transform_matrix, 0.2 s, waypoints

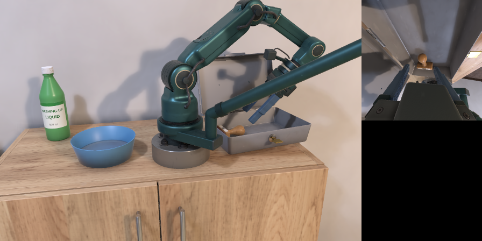R 201 -95 75, -33 55 -77, -77 -63 -12, 64. Camera -577 -439 360, 75 57 -34, 60 -80 -3
matrix: 0.548 -0.769 -0.328 0.201 -0.549 -0.627 0.552 -0.095 -0.631 -0.122 -0.766 0.075; gripper: 0.064

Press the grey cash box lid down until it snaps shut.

matrix: 0.731 -0.681 -0.052 0.239 -0.551 -0.633 0.544 -0.093 -0.403 -0.369 -0.837 0.164
